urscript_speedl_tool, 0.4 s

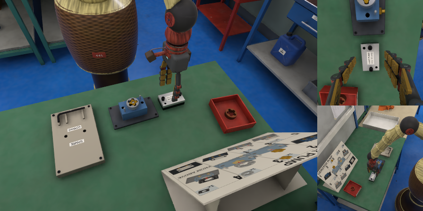R 71 534 479, 0 100 -1, -36 1 93, 74. Base. Camera 619, 4 80 60, 100 -5 0

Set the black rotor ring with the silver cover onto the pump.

speedl(in_tool([-0.025, 0.002, 0.011, 0.00, 0.00, 0.00]), a=5)
rq_move(112)
set_base([0.000, 0.000, 0.000])
